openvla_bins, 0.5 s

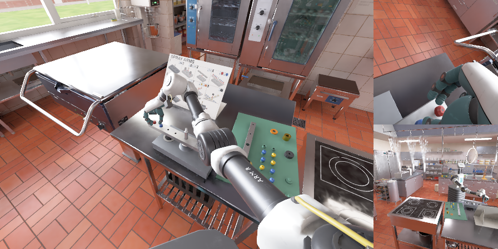R -149 -12 737, 1 72 69, -100 -1 2, 24, tips 14 27 125, 23 66 125, 6 67 126, -10 40 66, -21 39 60. Base. Head -17 44. Camera 622, 0 -72 -69

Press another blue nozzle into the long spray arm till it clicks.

145 116 114 128 128 128 63 128 128 128 128 128 128 128 128 128 128 128 128 128 128 128 128 128 128 128 128
